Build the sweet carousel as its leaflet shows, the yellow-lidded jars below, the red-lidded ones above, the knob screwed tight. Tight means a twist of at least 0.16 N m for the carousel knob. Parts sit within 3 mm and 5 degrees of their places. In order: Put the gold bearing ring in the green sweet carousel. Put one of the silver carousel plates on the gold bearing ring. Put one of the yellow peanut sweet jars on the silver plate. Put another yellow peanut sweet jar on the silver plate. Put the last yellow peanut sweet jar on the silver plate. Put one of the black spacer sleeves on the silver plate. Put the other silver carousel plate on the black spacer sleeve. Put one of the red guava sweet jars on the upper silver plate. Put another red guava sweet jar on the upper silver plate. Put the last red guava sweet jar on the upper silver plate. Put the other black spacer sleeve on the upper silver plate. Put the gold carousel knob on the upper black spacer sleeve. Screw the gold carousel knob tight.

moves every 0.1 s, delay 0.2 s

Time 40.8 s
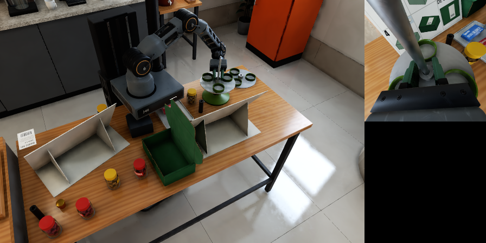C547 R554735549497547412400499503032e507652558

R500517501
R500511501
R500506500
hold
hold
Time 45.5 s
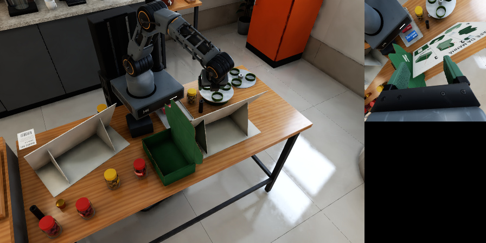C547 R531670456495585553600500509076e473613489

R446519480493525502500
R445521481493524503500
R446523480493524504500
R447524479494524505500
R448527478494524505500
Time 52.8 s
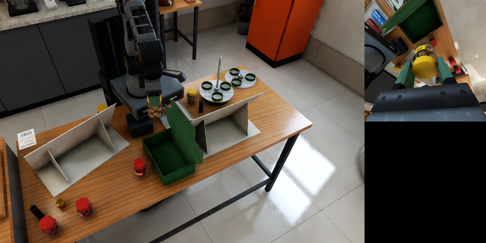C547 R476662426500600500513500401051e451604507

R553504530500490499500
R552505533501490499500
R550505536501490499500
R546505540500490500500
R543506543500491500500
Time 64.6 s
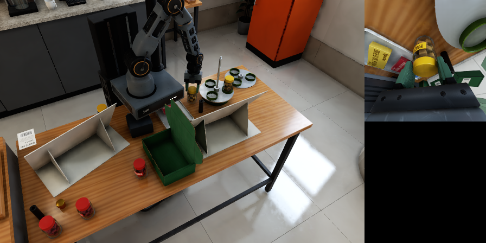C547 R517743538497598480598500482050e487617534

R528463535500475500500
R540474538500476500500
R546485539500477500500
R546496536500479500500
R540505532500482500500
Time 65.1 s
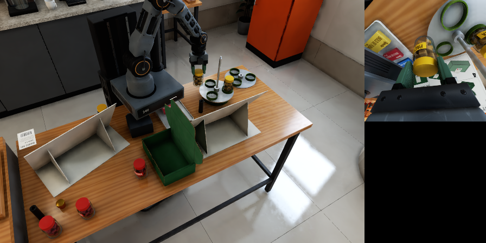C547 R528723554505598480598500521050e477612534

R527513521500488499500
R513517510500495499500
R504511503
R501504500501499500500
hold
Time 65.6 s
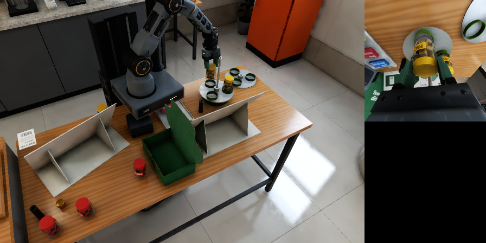C547 R546726569510598481588500547050e488621543

hold
hold
R499499500
hold
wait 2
R500504496
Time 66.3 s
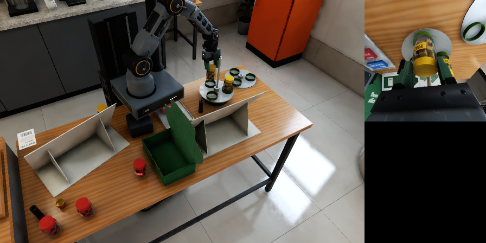C547 R546728569510598482588500548050e489621543

R500509492499500500500
R499511494
R499510498
R500510499
R500509499500501500500
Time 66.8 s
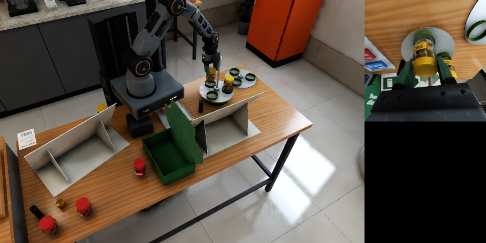C547 R546732567510598481588500548050e490622543

R501507500500503500500
R502504501500504500500
R502501501
R501500500500501499500
hold
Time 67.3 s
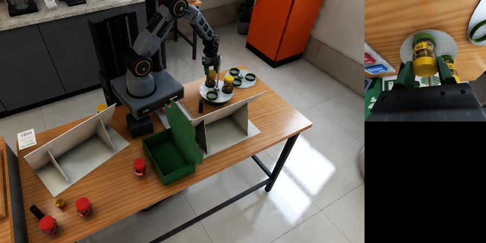C547 R547736567509598481590501544050e493625545

hold
R500500500500500500512
hold
hold
hold
hold
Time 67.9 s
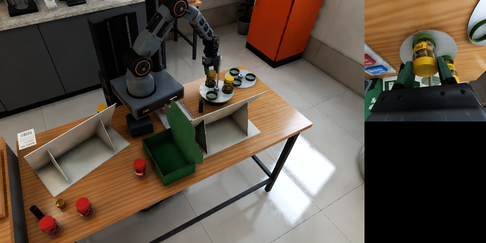C547 R547736567509598481590500544056e493625545

hold
R499498500
R500489500
R500477501500500500514
R501462504501501500500
R502450508
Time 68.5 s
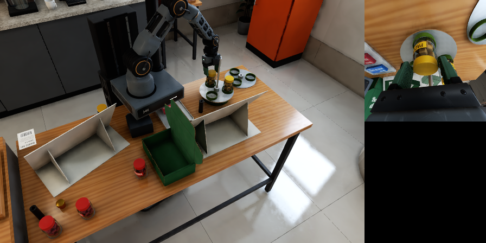C547 R547734567509598481590500544062e492624544

R503444509501502501500
R501442508501503501500
R496441502502504501500
R490443492503505502500
R482453477505506502500
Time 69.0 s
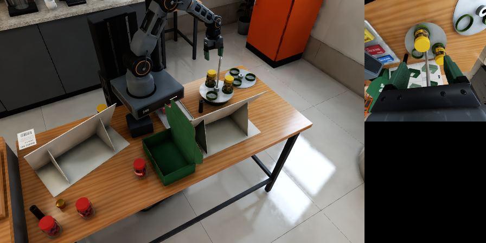C547 R547707571508598483591500541076e482615538

R475464465506507502500
R469478456506507503500
R467490451505507503500
R467498449505507502500
R466501449505507502500
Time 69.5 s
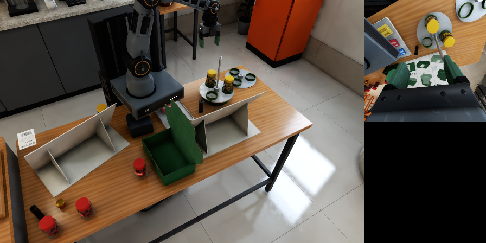C547 R536683556503600492595499531076e463605524

R466502449505507502500
R467502449506507502500
R467502451506507502500
R468502452505506501500
R470502455504506501500
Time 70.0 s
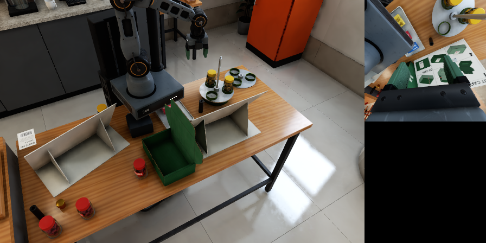C547 R520683531500600502598499519076e439604515

R472501458504506501500
R475501460504505501500
R475502461504505501500
R476502463503505501500
R476501463503505501500
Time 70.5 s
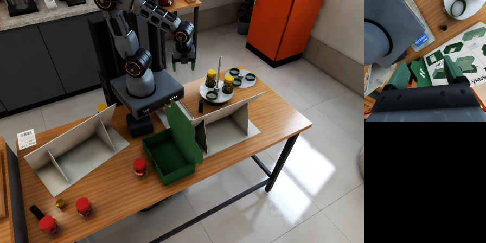C547 R503683504500599513600499507076e426607523

R476501462504505501500
R475501461504505501500
R472502461504505501500
R469502462504506500500
R463502466505507500500
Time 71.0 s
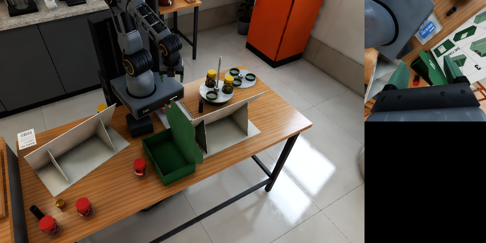C547 R489684483501598522600499497076e434606530

R458503471505507500500
R452504482504507501500
R448504493503508501500
R447504507503508500500
R448505516502507500500
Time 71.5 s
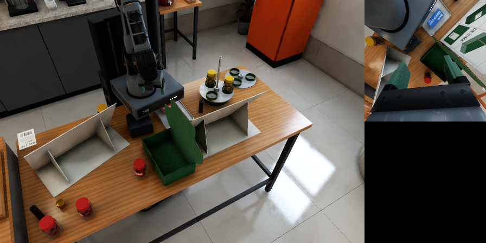C547 R468685466506595530599499485076e445604527

R450506523501506501500
R453505527502506501500
R457504527502505501500
R459505526501505501500
R459505526501505501500
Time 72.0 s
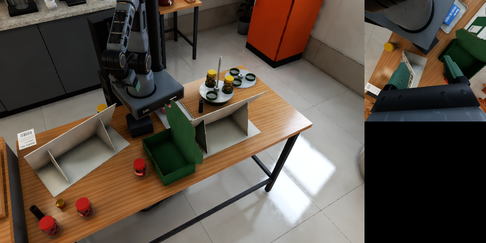C547 R442687473511594532596499472076e452606534

R459504526501505501500
R459506525502505501500
R459510526502505500500
R457517526502505500500
R458526526502505500500
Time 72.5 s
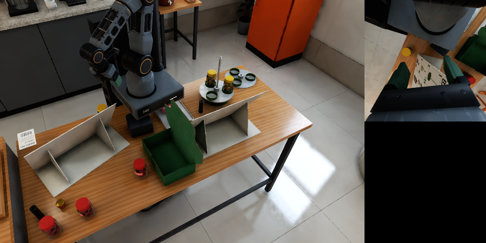C547 R417690489515594532592499461076e460606530

R463537523502505500500
R470546519502505501500
R480552513502504501500
R488555508501503500500
R494555504501502500500
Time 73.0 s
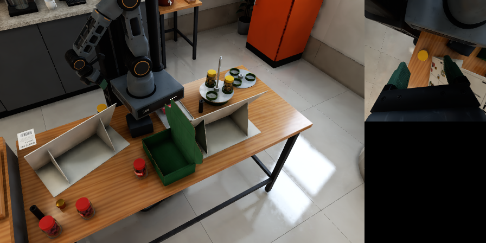C547 R396707502519592533588499452076e443604513

R498552501501502500500
R501541500
R501527500
R501513500
R500504500
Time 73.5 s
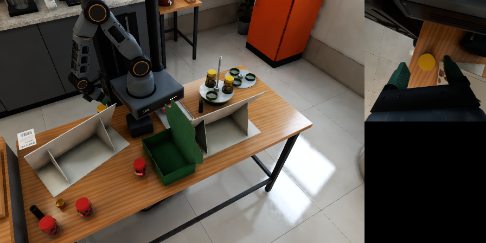C547 R393735504522591535585499448076e415612501

R500501500500501500500
hold
hold
hold
hold
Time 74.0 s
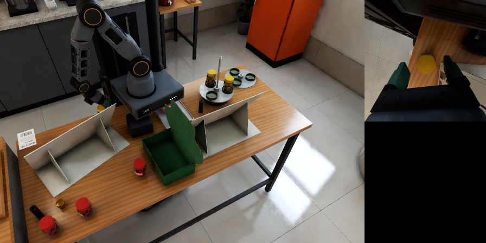C547 R393738504522591534585499447076e412614500

hold
R499506498
R497513496
R497518496
R499519498
R500516500
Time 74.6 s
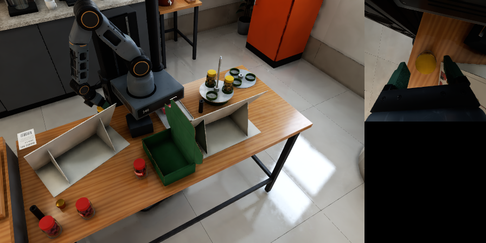C547 R392742503522591534585499447076e409616498

R500511500
R500505500
hold
hold
R500500500500499500460
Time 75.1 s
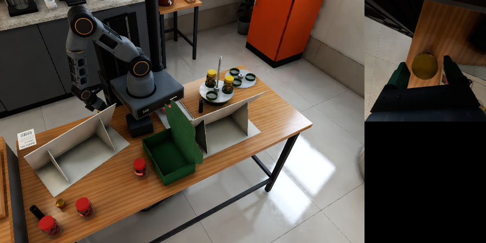C547 R392748503522591534585500447076e402621495

R500500500500499500460
R500500500500500500460
hold
R500500500500500500460
R500500500500500500460
R500500500500500500460
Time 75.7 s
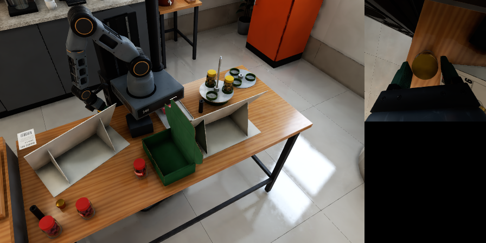C547 R392748503522591534585500448065e402621495

R500500500500500500490
R500500500500500500490
R500500500500500500490
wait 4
R500488500
R500475500
R500462500500499501500
R500451500501497500500
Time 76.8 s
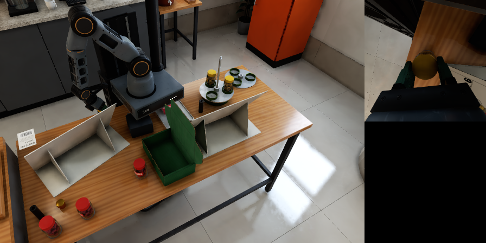C547 R392746503522591534585499448051e404620496

R500444500501496500500
R500443500500497500500
R500441500500497499500
R502439499501496499500
R507440495501494500500
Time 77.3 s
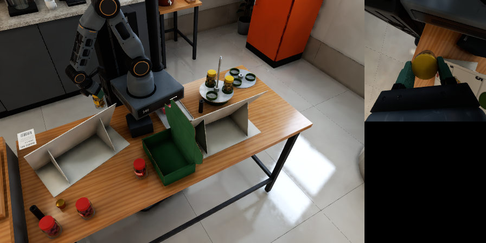C547 R392722503519592535588500452051e429606507

R514442490500493500500
R522448484500492500500
R530455479501492499500
R537465475501491499500
R540475473500491500500
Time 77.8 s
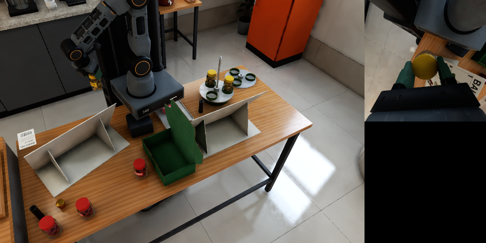C547 R398687498514592537593500463051e455604521

R540484472500492500500
R540490472500492499500
R540493471500492499500
R541493471500492499500
R542493471500492499500
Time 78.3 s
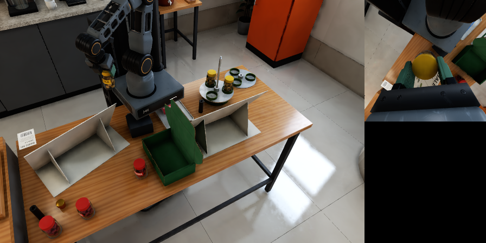C547 R420674484508591540598501479051e459606534

R544493471499491499500
R548493474499490499500
R551492479500490500500
R554493488500489500500
R555494497500489499500
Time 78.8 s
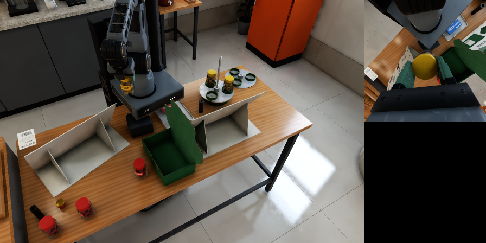C547 R445670469501591540600500497051e448605531

R555494508500489499500
R554495517500489499500
R551496526500489499500
R547497532501490500500
R545498535501491500500
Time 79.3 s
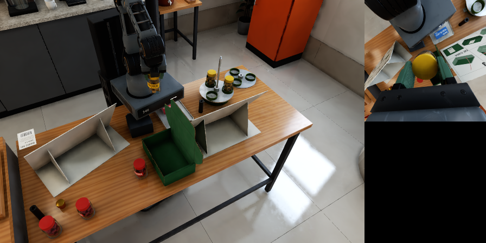C547 R472667469493592540599501517051e443604526

R545498537500491499500
R546498539500491499500
R546498539501490499500
R547498539501490500500
R548498540501490500500
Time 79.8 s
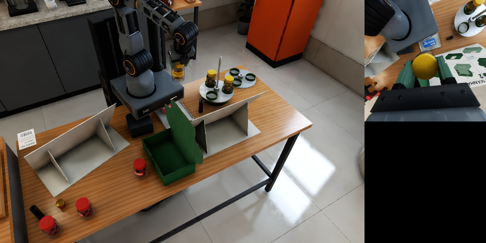C547 R500666491485592537593501537051e440604521

R547500541501490499500
R546504540500490499500
R544513539500490500500
R542524538501490500500
R535537533501491500500
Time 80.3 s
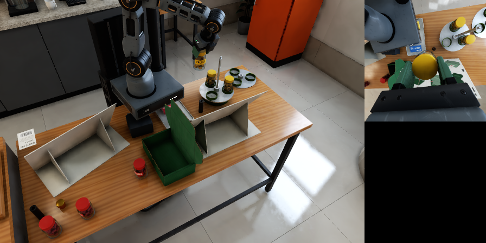C547 R525665513477592533583501555051e455604514

R527546528500492499500
R518553522500494499500
R511558516500495500500
R506562511500496500500
R504562509500496500500
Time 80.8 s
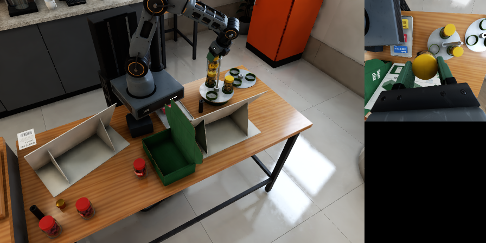C547 R541683529473591530574500568051e477609516

R503560509500496500500
R503556508500497499500
R501544506500498499500
R500529503500498500500
R500514501
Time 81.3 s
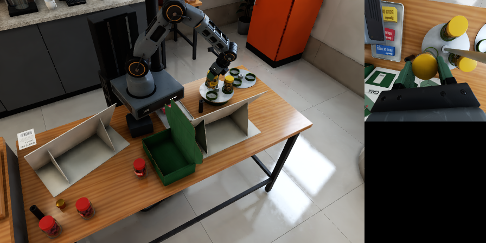C547 R544716535470591528568500573051e494619518

hold
R500500500
hold
hold
hold
hold
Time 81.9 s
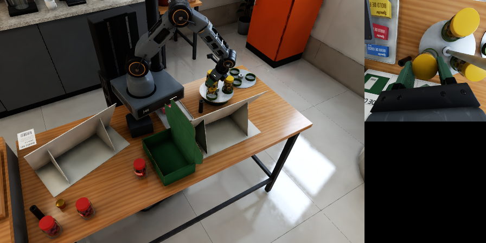C547 R545727537470591527566500575051e499623519

hold
R503505502
R506510504
R505513504
R502512502501500500500
R499511500501501500500
R499509500500502500500
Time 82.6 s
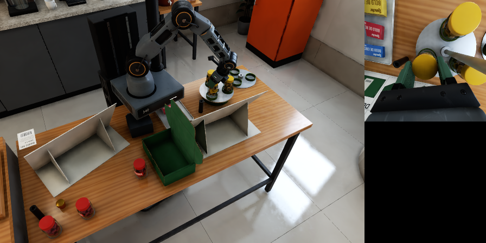C547 R547732538469591527566500575051e502625520

R499505500
R500501500
hold
hold
R500500500500500500511
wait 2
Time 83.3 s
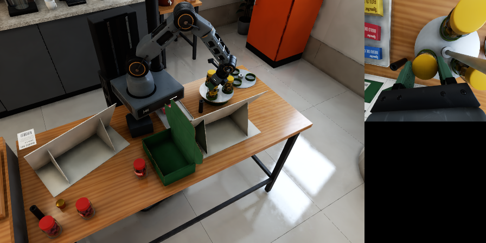C547 R546736538470591528568500574051e504628520

hold
hold
hold
R499498500
R499490500
R500481499500501500486
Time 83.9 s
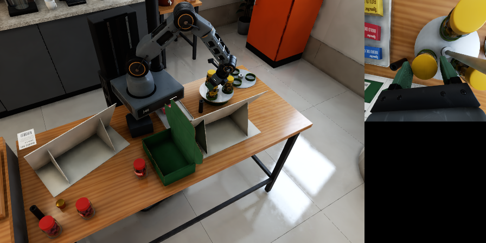C547 R547736538470591528568500574062e504628520

R498470495501503501500
R496463491502505502500
R492469487505512504500
R488480485508519507500
R486495485511525508500
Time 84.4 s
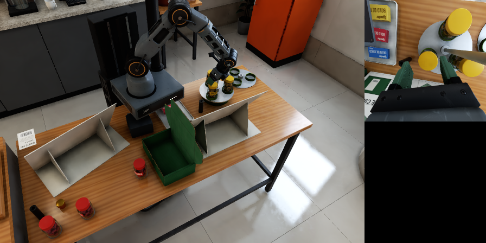C547 R546723536470590531571500570061e497621518

R485507486514528508500
R484516486516530507500
R485521486516530505500
R486524487516530503500
R488526488517530501500
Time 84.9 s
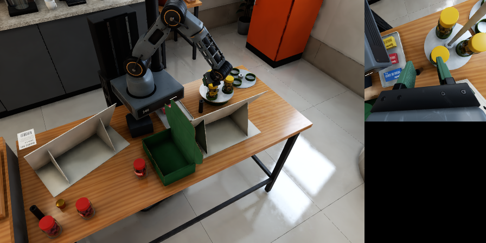C547 R538722528481576562596499529048e493619507

R489525487516528499500
R490522487514526498500
R492516491510520497500
R495510494506513498500
R498505497503506499500
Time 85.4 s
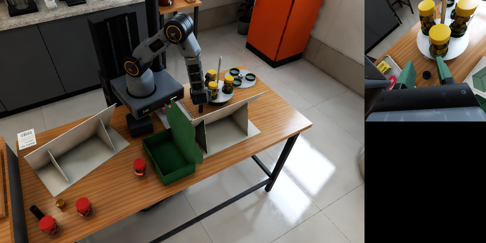C547 R532735520521552583597500475048e498628490

hold
hold
hold
hold
hold
hold
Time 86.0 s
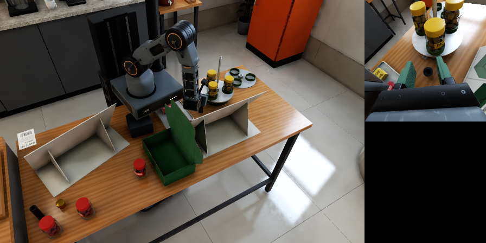C547 R530738519532547582593500463048e500631486

R502510503
R504519505
R503520504
R501516501
R499509500
hold
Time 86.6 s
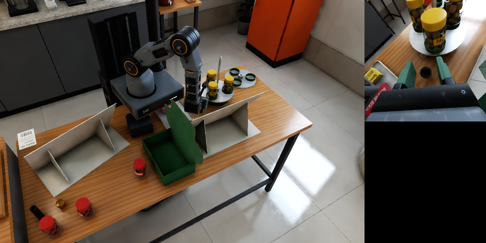C547 R531744520532547582593500464048e504637485

hold
R500500500500500500460
R500500500500500500460
R500500500500500500460
hold
R500500500500500500460
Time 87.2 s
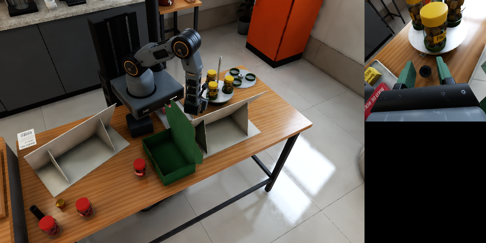C547 R531747520532547582593500464048e505639484

hold
hold
hold
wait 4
R500490500
R501478501500498500500
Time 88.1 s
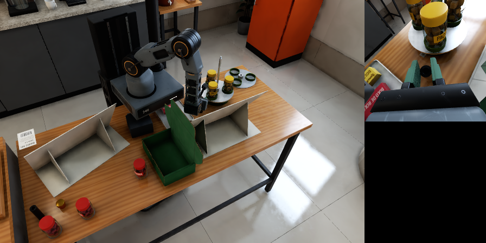C547 R531747520532547582593500463025e505639484

R502466505500494500500
R504456509500489500500
R505449512500486500500
R506446513500485500500
R506446514501484500500
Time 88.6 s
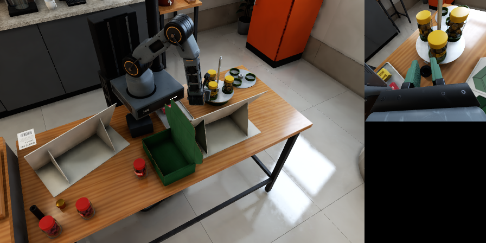C547 R533730523522547585597500475025e498627491

R506447515501483500500
R508446516501483500500
R508447518501483500500
R509449521501483500500
R510450523501484500500
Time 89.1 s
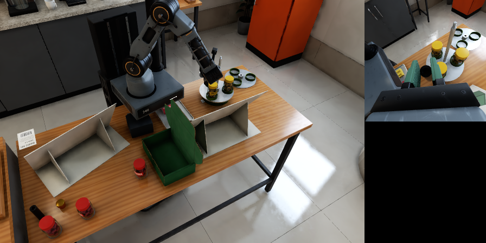C547 R536699532495548588600500506025e484614504

R510454525501485500500
R510460524501486500500
R509471519501489500500
R506482513501493500500
R503492507
